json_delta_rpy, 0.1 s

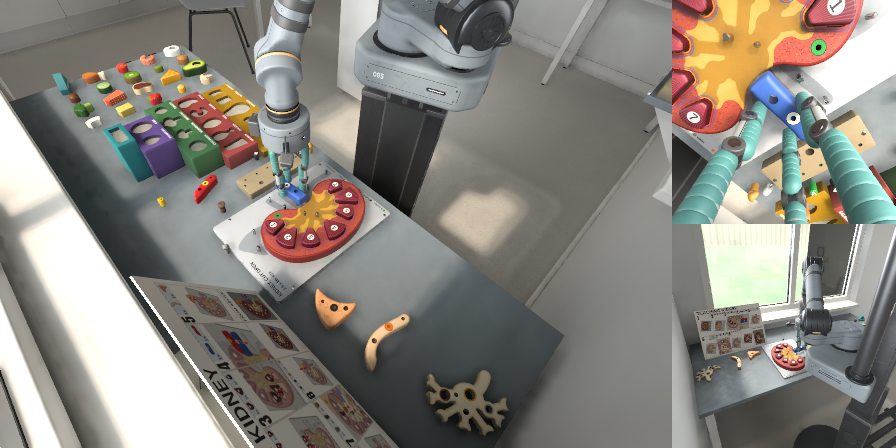R 374 -136 51, 0 1 -100, 96 -26 0, 39. Base. Camera 850 178 653, -56 -22 -80, -43 90 4

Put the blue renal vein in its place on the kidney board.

{"arm": {"position": {"x": -1.5, "y": -0.4, "z": -3.3}, "rotation": {"roll": -0.4, "pitch": 0.2, "yaw": -0.1}, "grip": 0.24}}
